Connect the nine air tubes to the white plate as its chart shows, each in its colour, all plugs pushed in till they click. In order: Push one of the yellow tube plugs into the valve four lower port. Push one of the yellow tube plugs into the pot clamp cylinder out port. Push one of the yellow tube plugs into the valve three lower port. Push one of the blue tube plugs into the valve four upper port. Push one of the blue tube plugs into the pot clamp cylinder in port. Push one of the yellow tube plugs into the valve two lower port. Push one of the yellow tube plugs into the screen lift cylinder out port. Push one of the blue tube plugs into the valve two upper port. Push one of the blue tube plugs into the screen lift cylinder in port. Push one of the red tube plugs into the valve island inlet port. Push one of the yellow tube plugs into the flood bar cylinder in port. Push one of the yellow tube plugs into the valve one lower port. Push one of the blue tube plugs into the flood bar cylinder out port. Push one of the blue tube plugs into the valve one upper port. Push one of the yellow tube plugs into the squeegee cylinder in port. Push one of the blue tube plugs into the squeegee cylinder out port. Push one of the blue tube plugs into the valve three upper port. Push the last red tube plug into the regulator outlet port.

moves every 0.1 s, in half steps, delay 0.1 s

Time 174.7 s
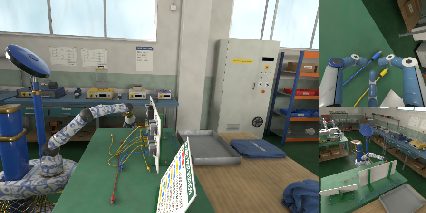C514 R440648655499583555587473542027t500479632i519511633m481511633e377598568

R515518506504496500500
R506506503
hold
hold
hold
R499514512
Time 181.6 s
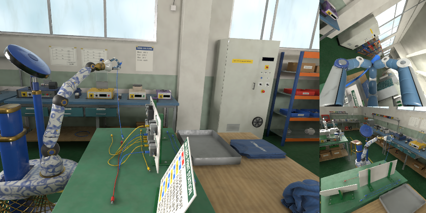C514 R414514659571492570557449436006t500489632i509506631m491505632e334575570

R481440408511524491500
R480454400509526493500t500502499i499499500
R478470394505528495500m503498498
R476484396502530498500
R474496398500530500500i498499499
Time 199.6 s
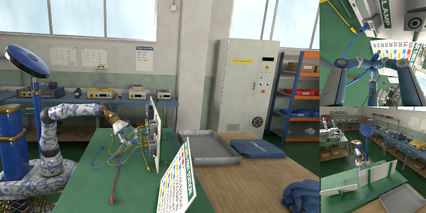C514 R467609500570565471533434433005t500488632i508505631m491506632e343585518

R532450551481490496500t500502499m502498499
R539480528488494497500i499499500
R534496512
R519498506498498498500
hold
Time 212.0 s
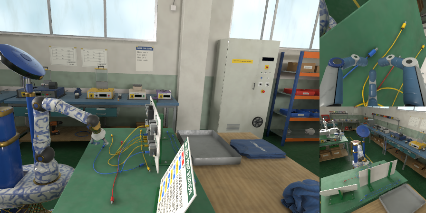C514 R402647567502582558588471537026t500479633i518511632m482510633e322573535

R501516506
R500506502
hold
hold
R500516514
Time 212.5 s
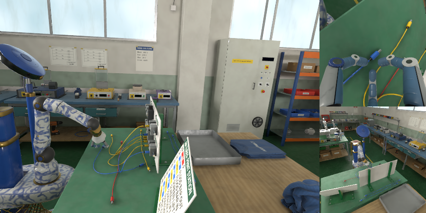C514 R402652568503582557588471537026t500479633i518511632m482510633e323573535

R501532526500498500500t500501500i499499501m501500500
R501536522
R499528510
R498516504
Rm500499500
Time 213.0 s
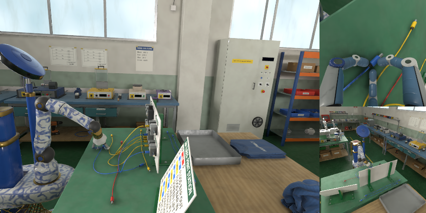C514 R402657572502582557588472538024t500482632i518510633m483511633e326573536

Rt500497502m499498500
hold
Rt500501502i497498500m501497500
Rt500504501i495497499m503496500
hold
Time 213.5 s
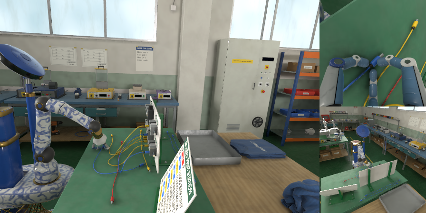C514 R402657572502583556588473538022t500482632i516509633m484511632e326573536

Rt500504501i495497500m503496501
Rt500503501i499500500m503497500
Rt500503501m503497500
Rt500504501m504497500
Rt500504500i500500501m503497500
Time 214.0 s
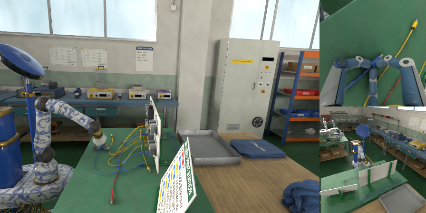C514 R402658572502582557588472538012t500488632i514508632m489507632e326573536

Rt500500499i499499500m500498500
Rt500502497i495497497m503496496
hold
Rt500502499i495498498m503497497
Ri496498499
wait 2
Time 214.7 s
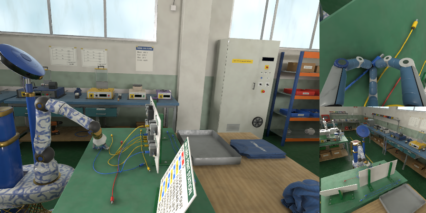C514 R402658572502582557588472538010t500489631i513508631m490507632e326573536

R502506502
R502504502
hold
Ri499499500
hold
Ri499499501
hold
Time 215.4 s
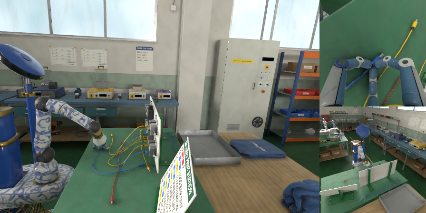C514 R402658572502582557588471538009t500489632i512507630m490506631e326573536

hold
R506482499500502500500
R514458496500508500500
R529432487500518498500t500503499i497499498m503497498
R544414479500528498500t500502499i498499499m502498499
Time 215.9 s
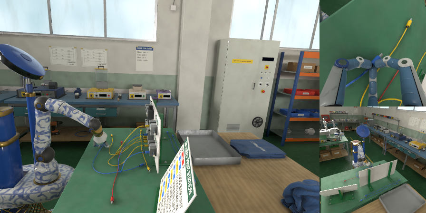C514 R404652572505582557590472534008t500489631i512506631m491506631e325573536

R552408476500534500500
R556408475500536498500t500502499m503498498
R556406475502536498500
R553406474504536498500
R553406472505536495500
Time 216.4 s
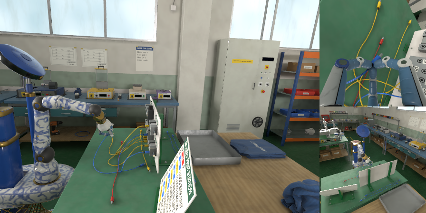C514 R419627565522582553596471505006t500490632i511506630m491506632e323573535

R551408468505536493500
R550408464507536491500
R547408458507536489500
R545410453507536489500
R540412449507536487500
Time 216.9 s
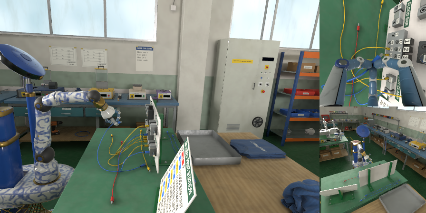C514 R432602555544578546590466473006t500490632i511506630m491506632e326573535

R538414445508534485500
R535416440508534483500
R532416432508534479500
R530418430507534477500
R528420428509532477500
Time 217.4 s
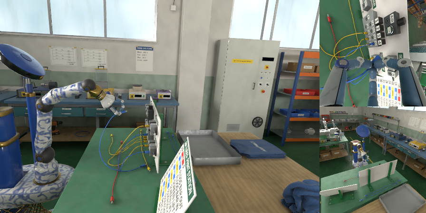C514 R442579539567567534571457445006t500490632i511506630m491506632e329573534

R528424430509530477500
R524422429509530475500
R520420429509528473500
R516418430509528471500
R514414430508530469500
